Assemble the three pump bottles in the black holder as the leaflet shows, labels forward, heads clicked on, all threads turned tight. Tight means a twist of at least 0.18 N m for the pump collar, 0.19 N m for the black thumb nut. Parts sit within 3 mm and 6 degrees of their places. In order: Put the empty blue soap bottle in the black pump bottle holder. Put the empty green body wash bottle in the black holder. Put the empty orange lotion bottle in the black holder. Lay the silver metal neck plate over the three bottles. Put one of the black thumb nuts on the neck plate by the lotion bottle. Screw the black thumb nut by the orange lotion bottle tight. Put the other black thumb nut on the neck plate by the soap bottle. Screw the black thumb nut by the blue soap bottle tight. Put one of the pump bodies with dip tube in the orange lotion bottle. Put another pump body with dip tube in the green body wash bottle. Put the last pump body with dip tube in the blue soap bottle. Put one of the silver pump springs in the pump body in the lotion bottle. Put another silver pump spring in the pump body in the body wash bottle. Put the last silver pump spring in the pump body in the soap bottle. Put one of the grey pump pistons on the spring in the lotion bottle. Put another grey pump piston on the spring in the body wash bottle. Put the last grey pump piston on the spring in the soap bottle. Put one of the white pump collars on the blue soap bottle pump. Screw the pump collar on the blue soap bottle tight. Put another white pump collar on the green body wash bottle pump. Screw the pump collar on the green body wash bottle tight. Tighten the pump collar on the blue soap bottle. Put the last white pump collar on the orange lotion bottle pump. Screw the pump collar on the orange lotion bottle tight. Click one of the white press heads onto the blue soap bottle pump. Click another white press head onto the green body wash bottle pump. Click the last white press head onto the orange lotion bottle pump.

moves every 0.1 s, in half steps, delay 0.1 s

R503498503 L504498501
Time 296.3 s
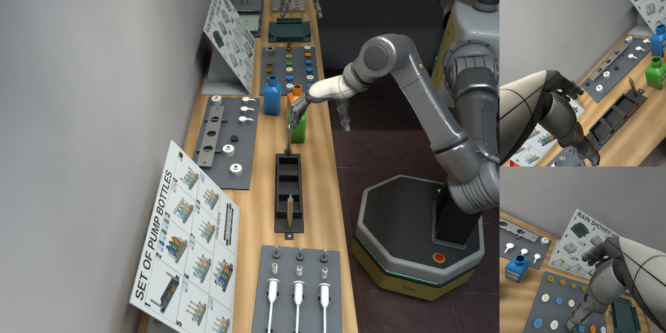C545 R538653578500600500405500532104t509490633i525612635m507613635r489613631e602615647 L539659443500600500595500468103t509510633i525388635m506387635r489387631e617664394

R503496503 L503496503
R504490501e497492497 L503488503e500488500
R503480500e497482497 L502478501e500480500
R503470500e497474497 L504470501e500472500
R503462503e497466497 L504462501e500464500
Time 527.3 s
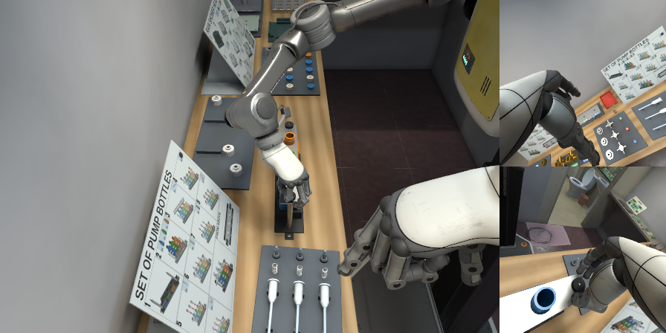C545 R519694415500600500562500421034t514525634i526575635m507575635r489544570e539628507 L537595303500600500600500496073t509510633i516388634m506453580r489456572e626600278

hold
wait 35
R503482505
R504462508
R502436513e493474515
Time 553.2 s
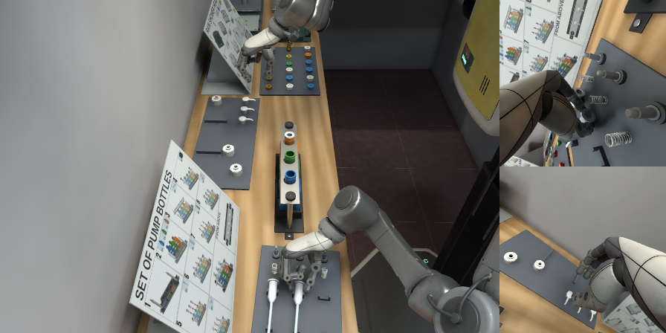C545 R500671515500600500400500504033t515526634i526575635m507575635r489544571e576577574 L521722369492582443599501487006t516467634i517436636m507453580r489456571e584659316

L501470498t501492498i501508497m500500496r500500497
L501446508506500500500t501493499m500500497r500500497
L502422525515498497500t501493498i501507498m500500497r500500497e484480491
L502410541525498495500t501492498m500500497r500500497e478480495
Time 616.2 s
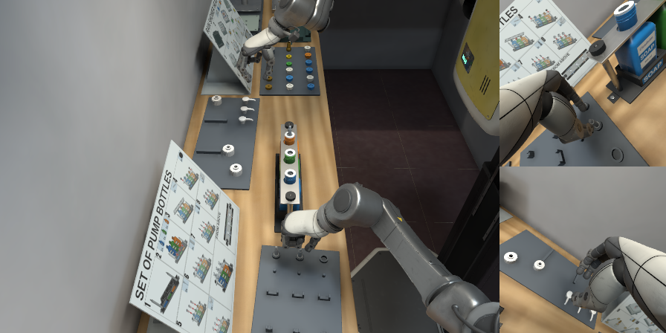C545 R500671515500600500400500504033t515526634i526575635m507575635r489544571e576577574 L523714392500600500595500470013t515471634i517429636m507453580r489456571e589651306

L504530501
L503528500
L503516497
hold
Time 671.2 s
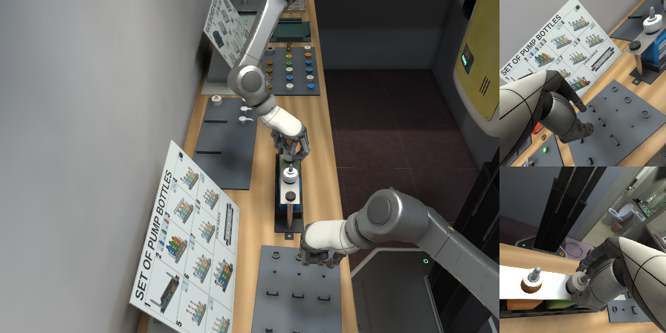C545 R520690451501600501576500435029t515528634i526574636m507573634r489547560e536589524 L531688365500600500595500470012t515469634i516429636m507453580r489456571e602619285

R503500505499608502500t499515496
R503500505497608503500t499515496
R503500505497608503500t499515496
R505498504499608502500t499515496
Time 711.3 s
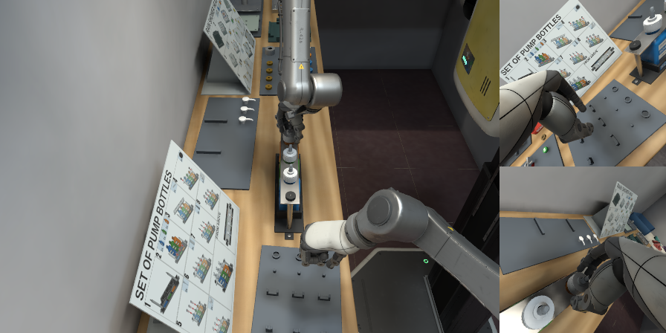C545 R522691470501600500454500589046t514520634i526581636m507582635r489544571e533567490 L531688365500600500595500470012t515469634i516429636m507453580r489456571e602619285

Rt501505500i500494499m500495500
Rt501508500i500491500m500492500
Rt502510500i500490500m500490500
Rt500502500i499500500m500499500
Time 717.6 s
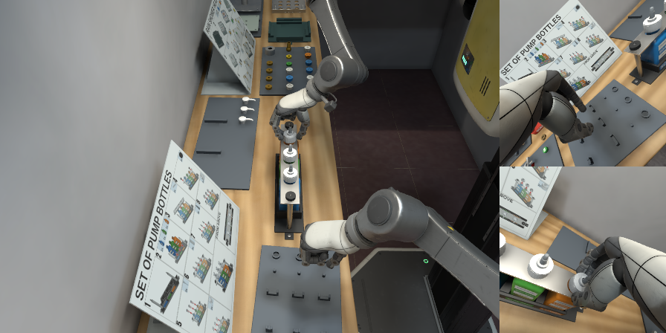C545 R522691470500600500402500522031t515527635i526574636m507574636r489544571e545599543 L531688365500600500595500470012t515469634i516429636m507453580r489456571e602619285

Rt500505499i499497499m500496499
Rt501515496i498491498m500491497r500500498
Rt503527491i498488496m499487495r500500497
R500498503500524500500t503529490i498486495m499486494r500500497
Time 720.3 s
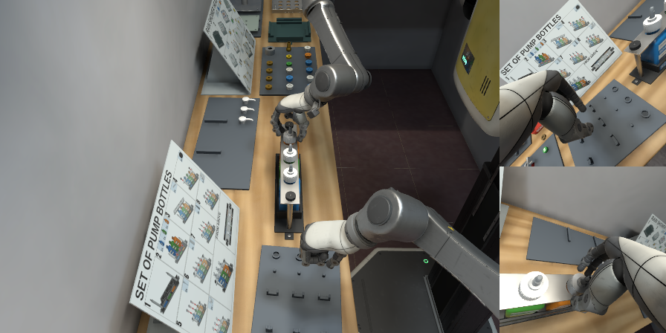C545 R522691471501600500419500558046t513519634i526582635m506581635r489543571e542603536 L531688365500600500595500470012t515469634i516429636m507453580r489456571e602619285

R492442519500488500500t501510499i499495500m500495499r500500498e510446529
R483436533500478500500t500502500i500498500m500499500r500500501e521432547
R477456546500470500500t500506499i500497500m500497499r500500499e535442561
R473484553499466502500t499496500i500501500m500502500r500500501e542458567
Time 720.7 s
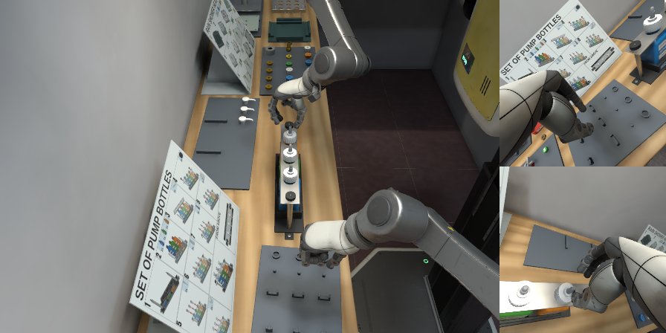C545 R520680474501600501414500551036t515526633i525579635m507578635r489543570e544594542 L531688365500600500595500470012t515469634i516429636m507453580r489456571e602619285

R471504556499464502500e548478567
R471516556500464500500t499496501e549490563
R471524556498464499500e548494554
R469530555497464500500e547498550
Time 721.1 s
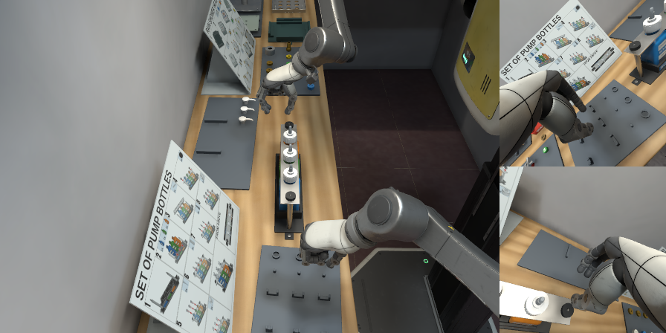C545 R512681487501600501403500523041t514522634i525579635m507579635r489543571e556587558 L531689366500600500595500470012t515469634i516429636m507453580r489456571e602619285

R468530557499462502500e543500542
R469534558499462502500e538502535
R469534558497464500500
R471536556497464500500
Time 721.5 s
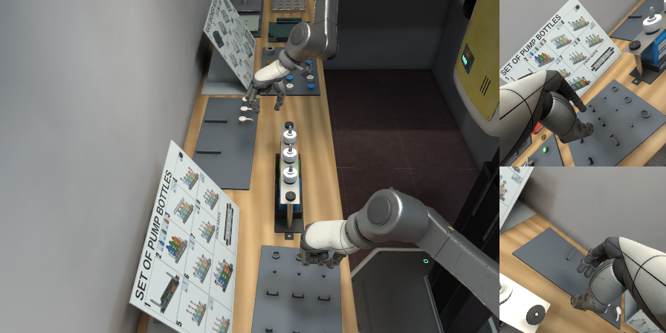C545 R505688499501600501400501495042t514522634i525579635m507580635r489543571e564587566 L531688365500600500595500470012t515469634i516429636m507453580r489456571e602619285

R471538556499464502500
R469540558499464502500
R469542555499464502500
R469544555499464502500
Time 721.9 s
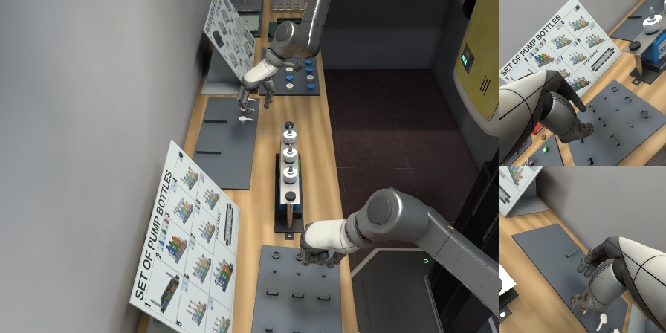C545 R498696511500600501405501468042t514522634i525579635m507580635r489543571e568591569 L531688366500600500595500470012t515469634i516429636m507453580r489456571e602619285

R471546556499462502500
R471548556497462500500
R469550555500464500500
R470550554500466500500
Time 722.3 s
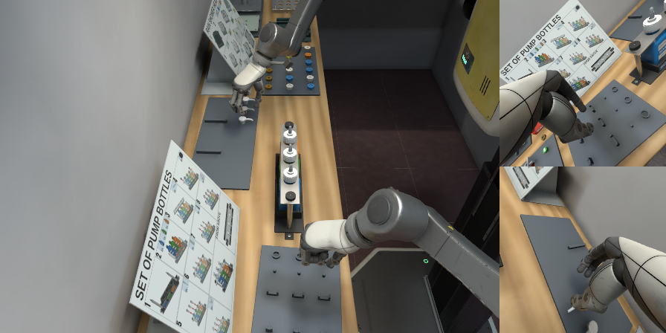C545 R491706523500600500418500442042t514522634i525579635m507580635r489543571e568600568 L531688366500600500595500470012t515469634i516429636m507453580r489456571e602619285

R479544540499474502500
R488534524499484502500
R495516512
hold
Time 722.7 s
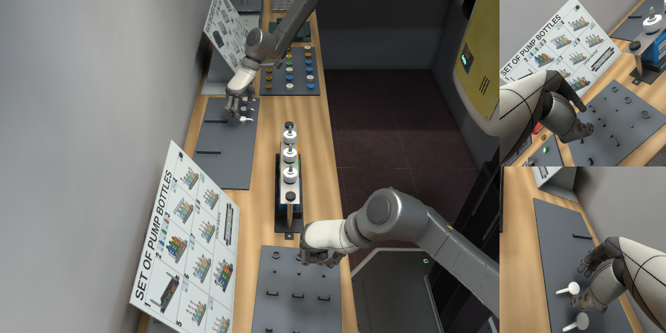C545 R486715531500600500429500429042t514522634i525579635m507580635r489543571e566608565 L531688366500600500595500470012t515469634i516429636m507453580r489456571e602619285

R504498498502500501500
hold
R501500498
R501510498
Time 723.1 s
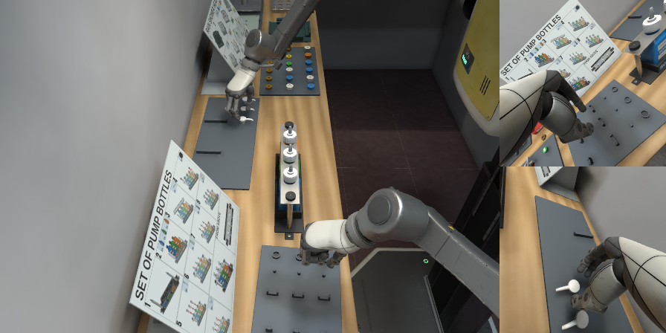C545 R486715531500600500430500429042t514522634i525579635m507580635r489543571e566608565 L531688366500600500595500470012t515469634i516429636m507453580r489456571e602619285

R501522498
R501526498
R503524500
hold
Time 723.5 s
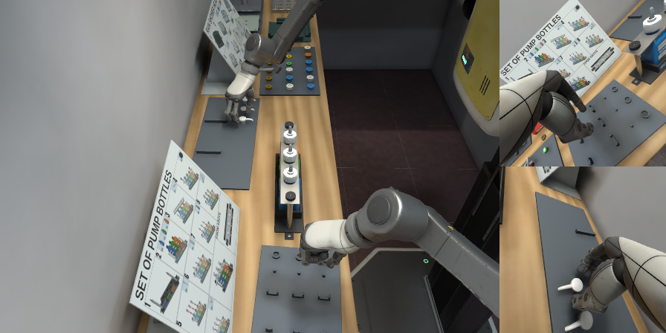C545 R486720531500600500430500429042t514522634i525579635m507580635r489543571e565613564 L531688366500600500595500470012t515469634i516429636m507453580r489456571e602619285

R503502500
hold
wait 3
R501498498
R501498496
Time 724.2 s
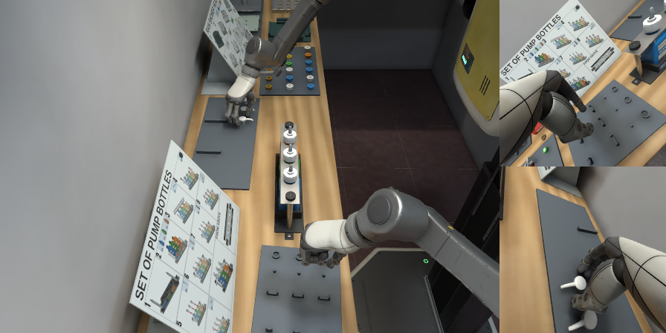C545 R486722531500600500429500429042t514522634i525579635m507580635r489543571e565614564 L531688366500600500595500470012t515469634i516429636m507453580r489456571e602619285

hold
hold
hold
Rt501505500i500498500m500497500
Rt501508500i500494500m500494500
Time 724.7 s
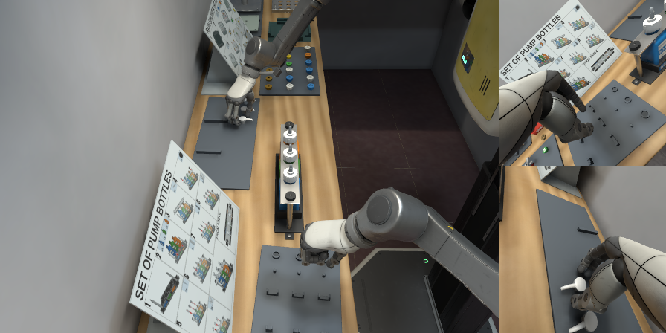C545 R486722530500600500429500429041t514522634i525579635m507580635r489543571e565614564 L531688366500600500595500470012t515469634i516429636m507453580r489456571e602619285

Rt502511500i500491500m500491500
Rt502510500i500489500m500490500
Rt501504500i500496500m500496500
Rt500498500i500496500m500496500
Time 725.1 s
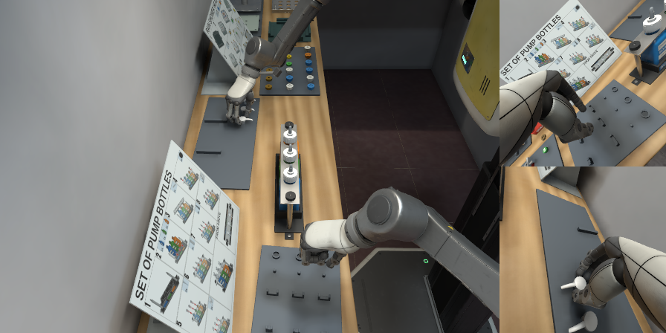C545 R486722530500600500429500429021t515532635i525569635m507569635r489543571e565614564 L531688366500600500595500470012t515469634i516429636m507453580r489456571e602619285

Rt500503499i500499500m500499500
Rt501508498i500497499m500498499r500500498
Rt501511497i500497499m500498499r500500497
Rt501509498r500500497
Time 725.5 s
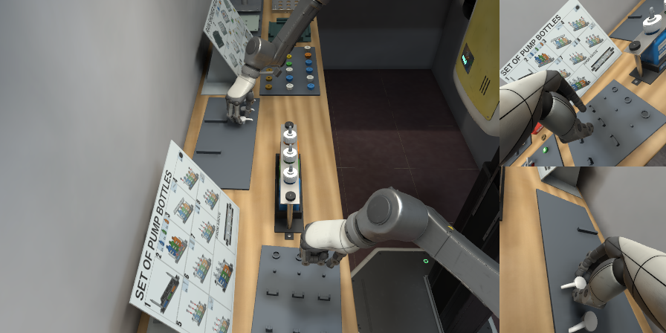C545 R486722530500600500429500429020t516532634i526568635m507569635r489543570e565614564 L531688366500600500595500470012t515469634i516429636m507453580r489456571e602619285

R503488500t501509498i499496499m500497499r500500497
R503472497t501508498m500496499r500500497
R508456481t500508498r500500497
R519442456t500508498r500500497
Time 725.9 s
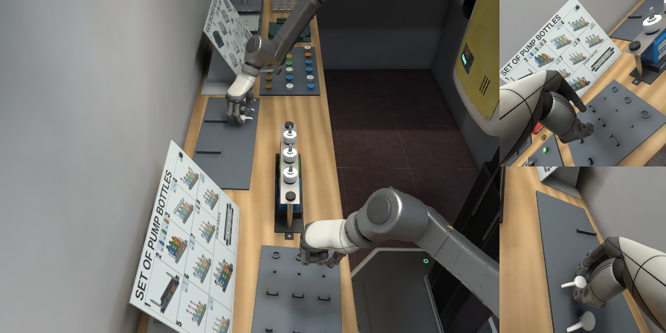C545 R486718529500600500429500429019t516533634i525568635m507569635r489543566e566609565 L531688366500600500595500470012t515469634i516429636m507453580r489456571e602619285

R526434435
R528438424t500508498r500501497
R530442418498498499500
R530446418
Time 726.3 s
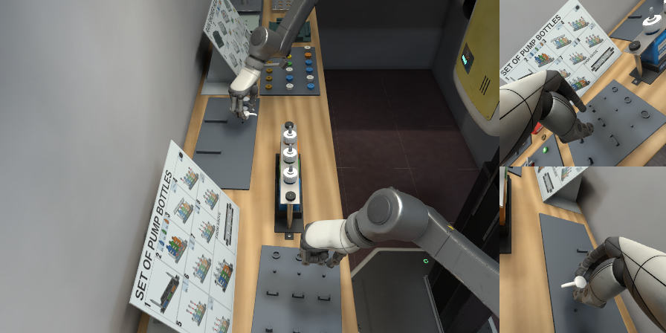C545 R490706517499600501429500429019t516533634i525568635m507569635r489544563e565599566 L531688366500600500595500470012t515469634i516429636m507453580r489456571e602619285

R531448417t500508498r500501498
R533450415
R533452415498498499500
R531452417t500508498r500502499
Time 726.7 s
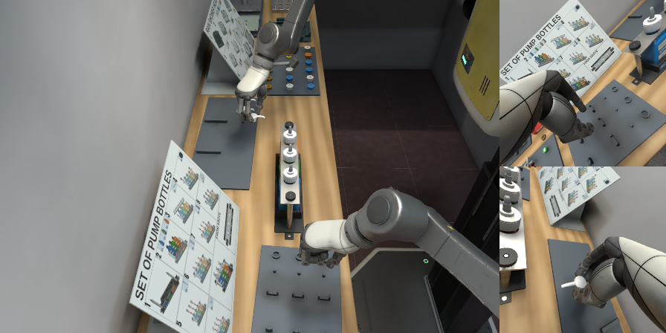C545 R498694496500600500430500429019t516533634i525568635m507569635r489545560e560585562 L531688366500600500595500470012t515469634i516429636m507453580r489456571e602619285

R533452415
R532454412e467458459
R531456414500498500500t500507498e467460456
R532456412e465464449
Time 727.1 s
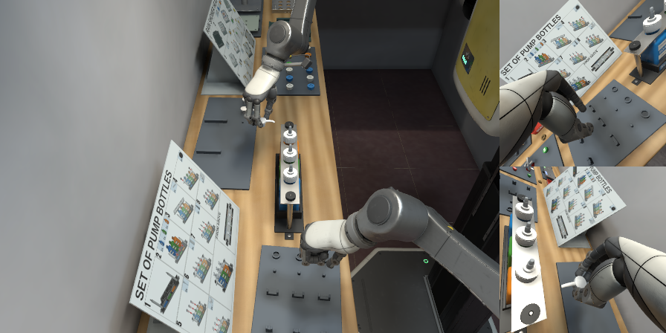C545 R504684477500600500430499428019t516533634i525568635m507569635r489547560e553576554 L531688366500600500595500470012t515469634i516429636m507453580r489456571e602619285

R534460413497498500500t500507498e466466447
R535462412t500508498e465470442
R534468411t500508498
R534474408t500508498
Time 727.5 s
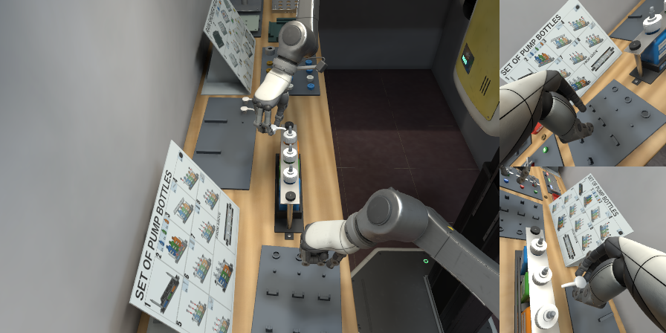C545 R510676460500600498431499428019t516533634i525568635m507568635r489547560e548571545 L531688365500600500595500470012t515469634i516429636m507453580r489456571e602619285

R535486406500498500500t500508498
R536500408t500508498
R529510425t500508498m500496498e467520433
R520516452t500508498e478524455
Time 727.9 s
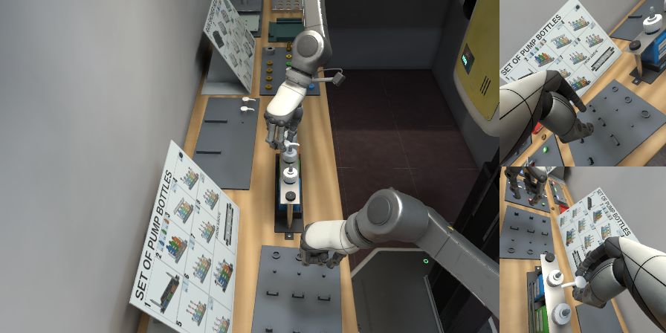C545 R518674437500600499432499427019t516533634i525568635m507568635r489547560e538571526 L531688365500600500595500470012t515469634i516429636m507453580r489456571e602619285

R512514476t500508498e487520478
R505506494t500508498e495514490
Rt500508498e498506499
R503500503t500508498
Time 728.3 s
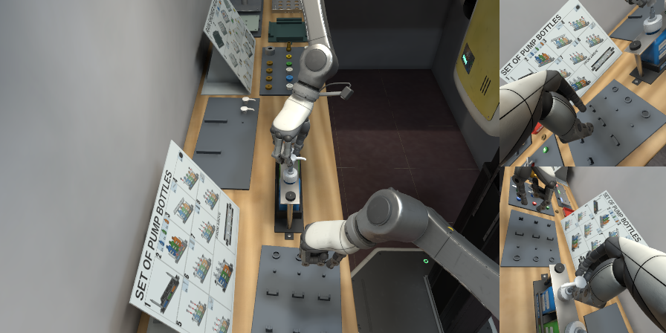C545 R520676432500600499432499427019t516533634i525568635m507568635r489547560e536573523 L531688365500600500595500470012t515469634i516429636m507453580r489456571e602619285

R504498501499500502500t500508498
Rt500508498
Rt500508498
R500500503500498500500t500508498
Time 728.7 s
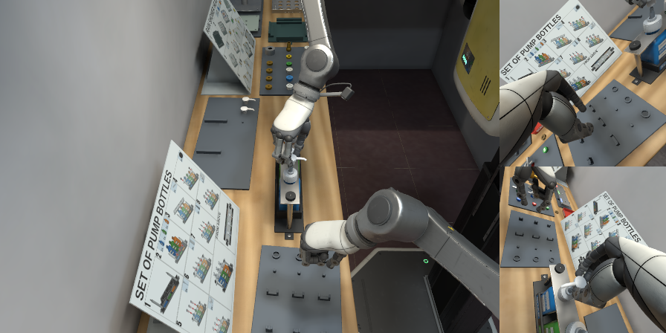C545 R520676432499600498432498427019t516533634i525568635m507568635r489547560e536574523 L531688365500600500595500470012t515469634i516429636m507453580r489456571e602619285

R500504503503494500500t500508498
R502508501503492500500t500508498
R503508500t500508498
R503506503t500507498
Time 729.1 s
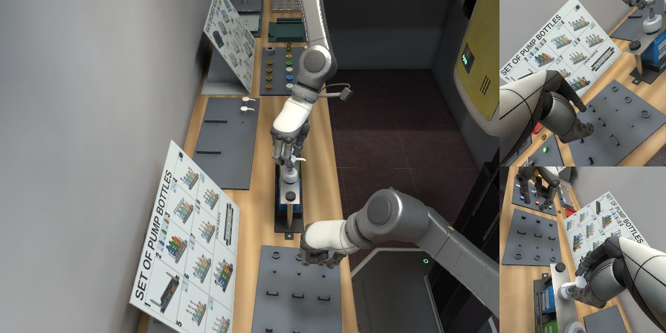C545 R520678432499600500434499425019t516533634i525568635m507568635r489547560e536574522 L531688365500600500595500470012t515469634i516429636m507453580r489456571e602619285

Rt500507498
Rt500507498
R502500501t500508498
Rt500508498
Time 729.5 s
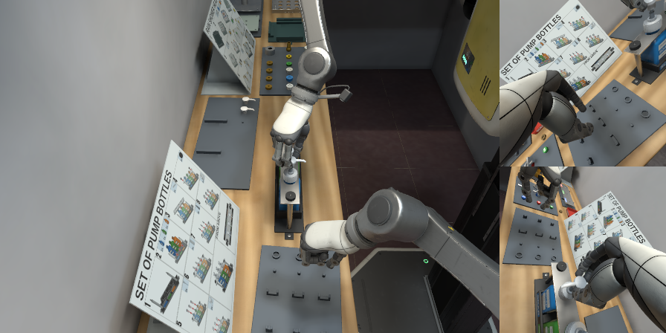C545 R520679432499600499435499424019t516533634i525568635m507568635r489547560e536575522 L531688365500600500595500470012t515469634i516429636m507453580r489456571e602619285

Rt501516496i499492498m499493498r500499502
Rt502527490i498487496m499488495
Rt503533486i498484494m499485493
Rt503532487i498483494
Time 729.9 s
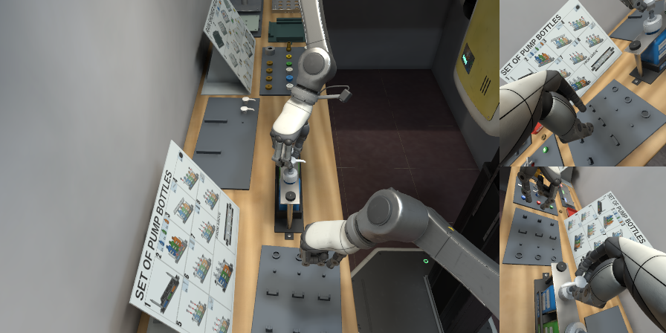C545 R520679432500600500435499424017t516535634i525568635m506567634r489546561e536575522 L531688365500600500595500470012t515469634i516429636m507453580r489456571e602619285

R503500503t503532487m500485493r500500499
R503502503t503532486e498496490
R503506503t503532486e498502490
R502508501t503532486e498510496
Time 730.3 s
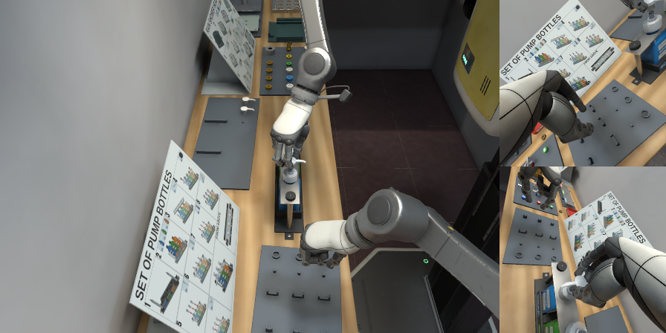C545 R520679432500600500435499424016t516535634i527567635m507567634r489546561e536574522 L531688365500600500595500470012t515469634i516429636m507453580r489456571e602619285

R502510501t503532486e497512497
R502512501t503532486i496483493e497514497
R503514503t503532486e497514497
R503516503t503531487e497516497
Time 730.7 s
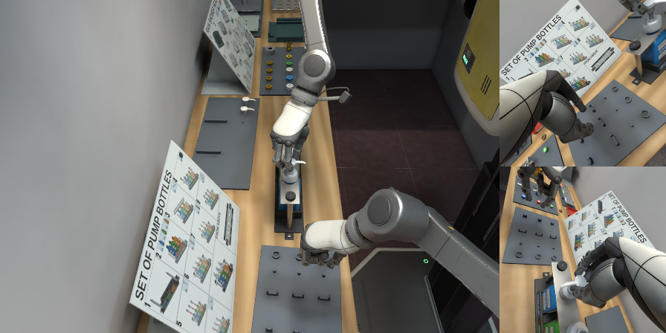C545 R520680432499600499435499424016t516535634i527567635m507567634r489546561e536576521 L531688365500600500595500470012t515469634i516429636m507453580r489456571e602619285

R503518503t503532487e497518497
R503518503t503532487e497518500
R503514503t503532486e498518499
Rt503532486e498514499
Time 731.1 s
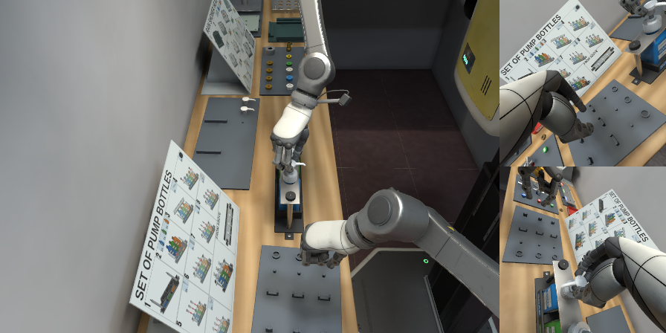C545 R520682432499600499435499424016t516535634i526567635m507567634r489546561e535577521 L531688365500600500595500470012t515469634i516429636m507453580r489456571e602619285

Rt503532486
Rt503533486m499486494
R502510501501500498500t503533486
Rt503533486i497484494
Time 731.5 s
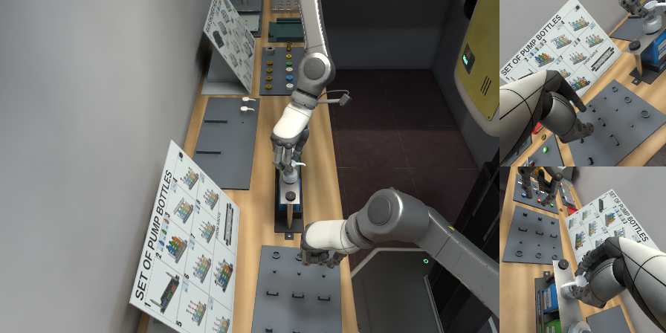C545 R520682432499600499434499424016t516534634i526567634m507567634r489546561e535577521 L531688365500600500595500470012t515469634i516429636m507453580r489456571e602619285

Rt503533486
Rt503533486
Rt503533486
R503506503t502527490i497487496m499489496
R503498503t502524491i497490497m499490497
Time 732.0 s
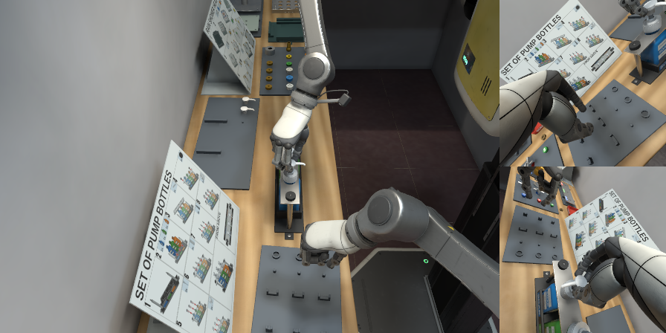C545 R520682432500600500435499424016t516535634i527567634m507566634r489546561e535576521 L531688365500600500595500470012t515469634i516429636m507453580r489456571e602619285

R504492501t502521493i497491498m499492498
R504490501t502519494i498491497m500492497
R504488501t501517495
Rt501515495i499491497m500492497
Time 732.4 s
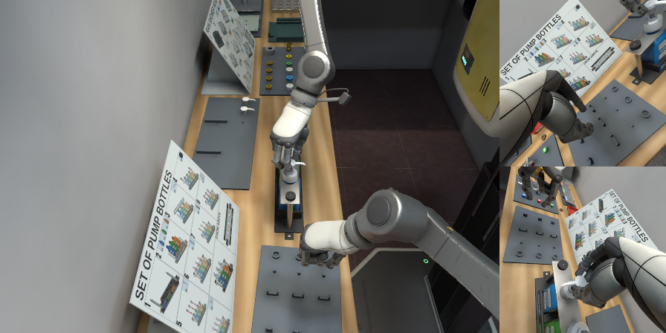C545 R520680432500600500434500424017t516535634i526569635m506568635r489546561e536575521 L531689365500600500595500470012t515469634i516429636m507453580r489456571e602619285

Rt501515495m500493497
Rt501515495i499493498
Rt501515496
R502500501500502500500t501514496m500494498
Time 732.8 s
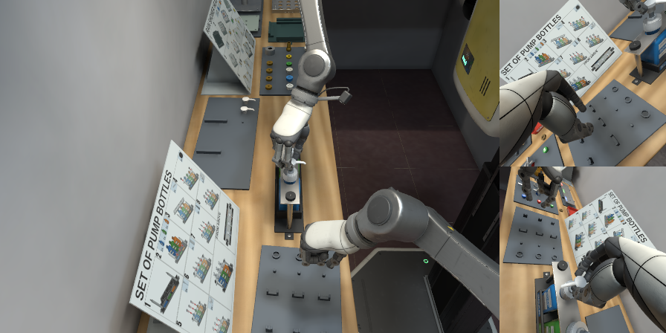C545 R520680432500600500434500424017t516534634i526568635m506567635r489546561e536575521 L531688365500600500595500470012t515469634i516429636m507453580r489456571e602619285

R503504503500504500500t501514496
R503504503500504500500t501514496
Rt501514496
R502500501t501514496
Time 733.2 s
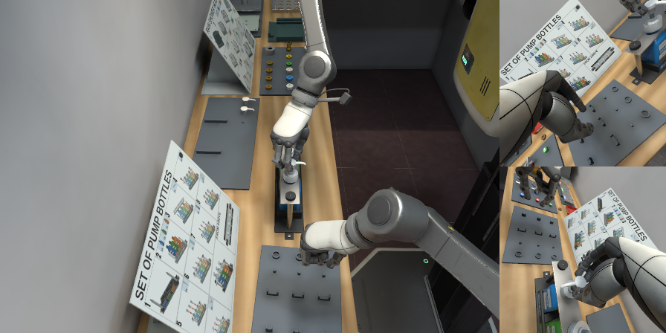C545 R520681432500600500433500426017t516534634i526568635m506567635r489546561e535575521 L531688365500600500595500470012t515469634i516429636m507453580r489456571e602619285

Rt501514496
Rt501514496
Rt500514496
Rt500514496
R503500505t500514496
Rt500513496
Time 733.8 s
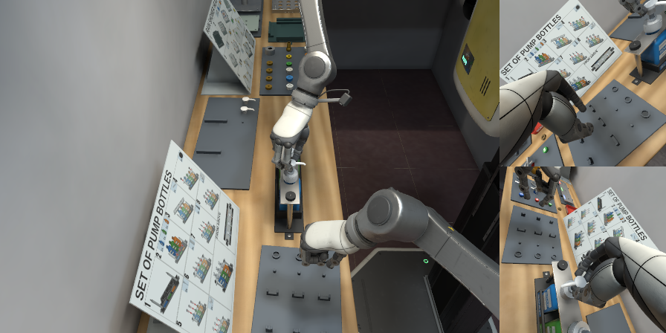C545 R520681432500600500433500426017t516534634i526568635m506567635r489546561e535576521 L531688365500600500595500470012t515469634i516429636m507453580r489456571e602619285

Rt500513496m500493497
Rt500513496
Rt500513496
Rt500510497i499495499m500495498
Rt500504499i500498499m500498499
Rt500499500i500501500m500501500
hold
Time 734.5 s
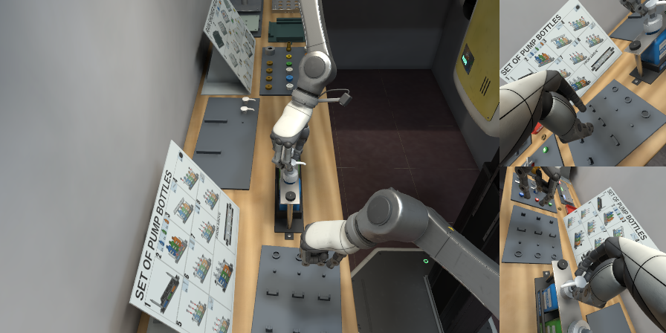C545 R520681432500600500433500426018t516533634i526568635m507567635r489546561e536576521 L531688365500600500595500470012t515469634i516429636m507453580r489456571e602619285

Ri500501500m500501500
Rt500499500i500501500m500501500
Rt500497500i500503500m500503500
Rt499493500i500508500m500508500r500499503
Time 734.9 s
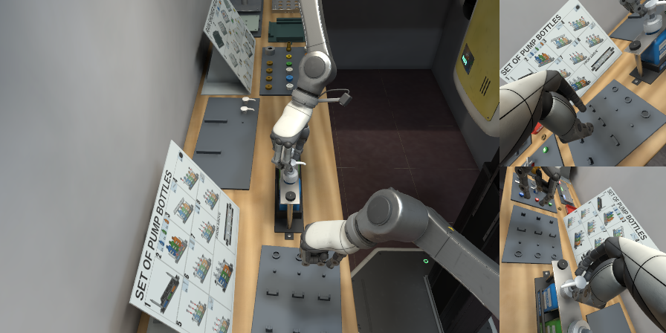C545 R520681432500600500433500426021t515532634i527569635m507569635r489546561e536576521 L531688365500600500595500470012t515469634i516429636m507453580r489456571e602619285

Rt499493500i499508500m500508500r500499506
Ri499505500r500499506
Rr500499506
Rr500499505
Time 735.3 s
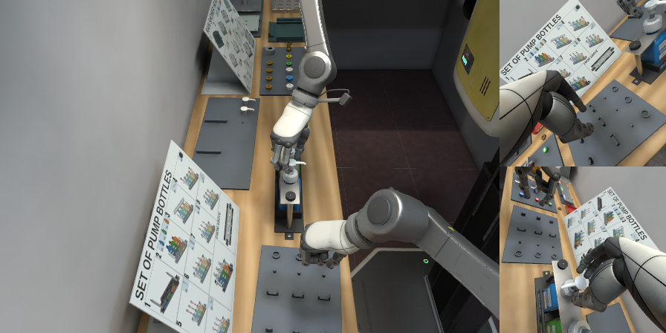C545 R520681432500600500433500426037t514525634i526577635m507578635r489545566e536576521 L531688365500600500595500470012t515469634i516429636m507453580r489456571e602619285

Rr500499504
hold
hold
R500480506t500498500i500502500m500502500
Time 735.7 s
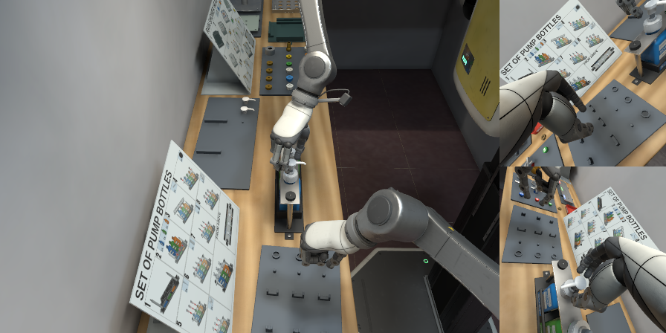C545 R520681432500600500433500426037t514524634i525577635m507578635r489544571e535576521 L531688365500600500595500470012t515469634i516429636m507453580r489456571e602619285

R498464514
R492460540
R485466571
R478484591499502502500e536480572
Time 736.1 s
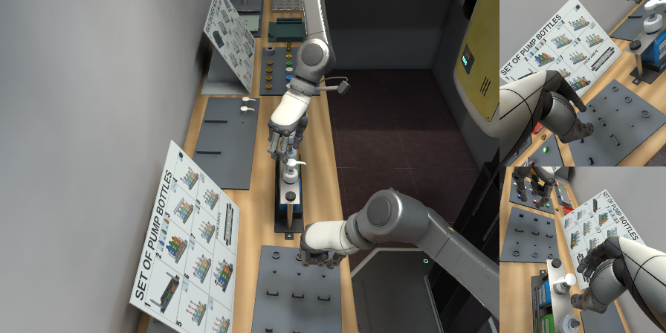C545 R518674438500600500433500426041t514522634i526579635m507580635r489544571e538570525 L531689365500600500595500470012t515469634i516429636m507453580r489456571e602619285

R475506597
R474522596
R474530593501502498500
R476534593
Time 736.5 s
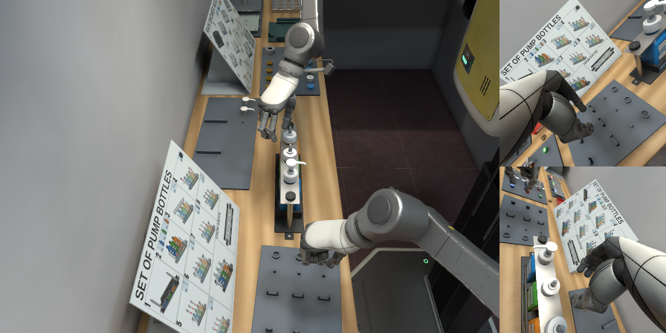C545 R512676459499600500432499427041t514522634i526579635m507580635r489544571e546570542 L531688366500600500595500470012t515469634i516429636m507453580r489456571e602619285

R476536593500502500500
R475538591
R476538590500502500500
R478540591
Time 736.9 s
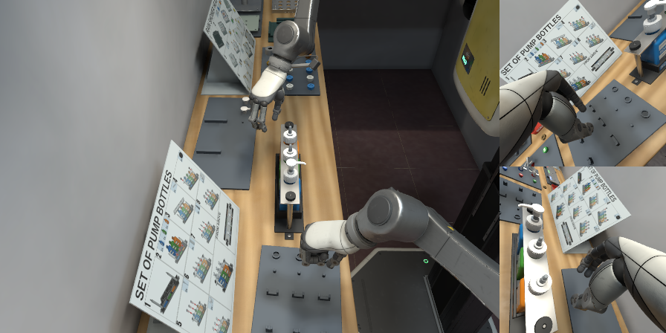C545 R507685478500600500431500427041t514522634i526579635m507580635r489544571e554577555 L531688365500600500595500470012t515469634i516429636m507453580r489456571e602619284

R476540590500502500500
R476540590
R476540590
R478540588
